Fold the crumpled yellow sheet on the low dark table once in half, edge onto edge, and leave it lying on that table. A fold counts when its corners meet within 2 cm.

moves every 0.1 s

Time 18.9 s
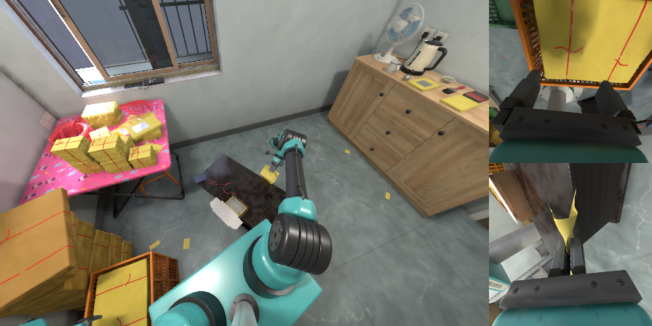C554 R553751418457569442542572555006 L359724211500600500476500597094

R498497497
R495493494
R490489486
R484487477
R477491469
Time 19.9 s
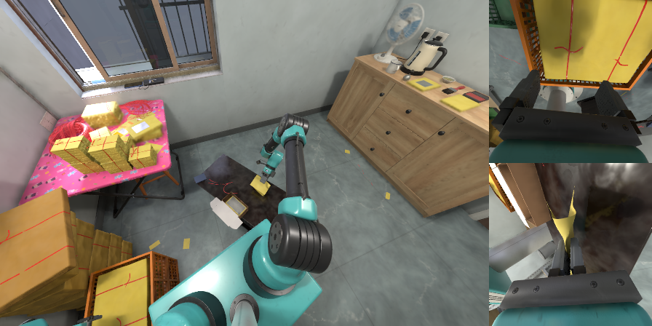C554 R535747393457570442542572556006 L359724211500600500476500597094

R485518480
R497526496
R504528505
R506526508
R505520507
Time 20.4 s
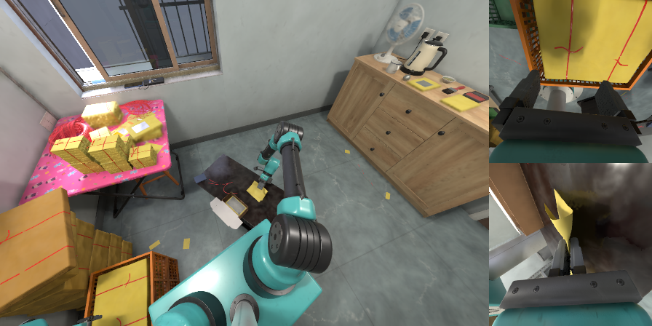C554 R531760388457569442542572555006 L359724211500600500476500597094

R504514504
R502507503
hold
hold
R500500500
R500500500500500500506
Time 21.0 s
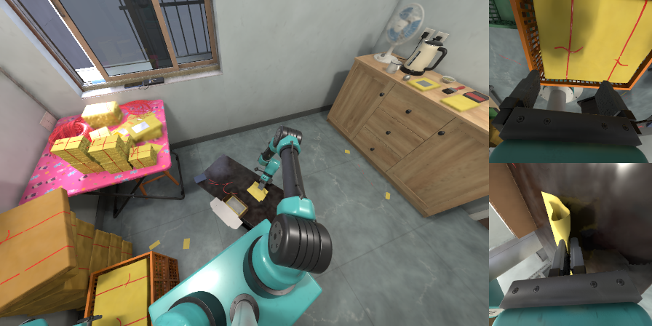C554 R532764389457569442542572555006 L359724211500600500476500597094

R501499500501500499500
R501498501502500499511
R500498502503500498500
R501497501504500497510
R502497503506500496500
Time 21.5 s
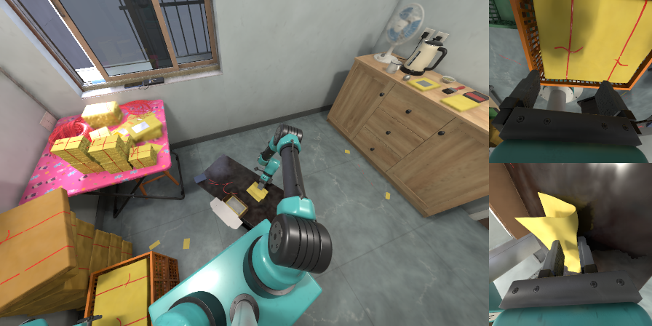C554 R532763389459572444543569558026 L359724211500600500476500597094

R504498505508500494511
R504499506509500493500
R505498507510500493511
R506496508510500493500
R506492509509500493506
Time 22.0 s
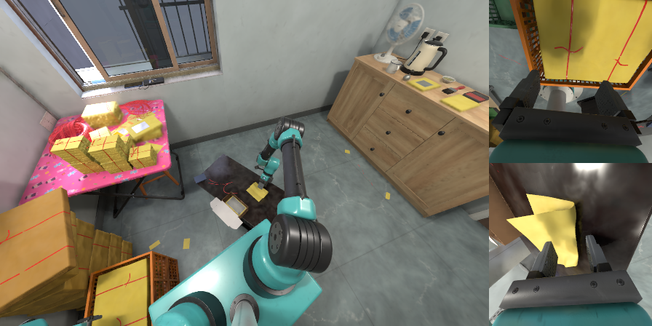C554 R535761393469586459551552569050 L359724211500600500476500597094

R506482509507500494500
R505473507506500495496
R502470502507500495500
R498471497508500494495
R497478496507500495500
